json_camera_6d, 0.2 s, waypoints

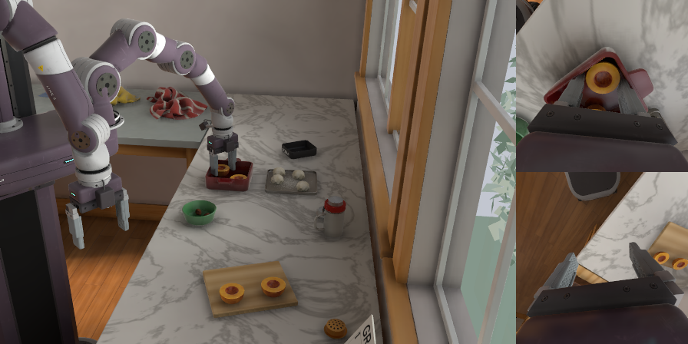R -330 126 1176, -1 90 44, 72 -29 63, 94. L -118 -12 1885, -1 90 44, 79 -27 55, 61. Base. Camera 854, 1 -90 -44
{"right": {"position": [-0.330, 0.126, 1.176], "rotation": [-0.692, -0.326, 0.644, 0.722, -0.294, 0.627], "gripper": 0.094}, "left": {"position": [-0.118, -0.012, 1.885], "rotation": [-0.615, -0.355, 0.704, 0.789, -0.265, 0.555], "gripper": 0.061}, "base": [0.000, 0.000, 0.000]}

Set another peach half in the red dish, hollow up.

{"right": {"position": [-0.329, 0.126, 1.176], "rotation": [-0.692, -0.326, 0.644, 0.721, -0.295, 0.626], "gripper": 0.094}, "left": {"position": [-0.117, -0.027, 1.877], "rotation": [-0.618, -0.355, 0.701, 0.786, -0.269, 0.557], "gripper": 0.061}, "base": [0.000, 0.000, 0.000]}
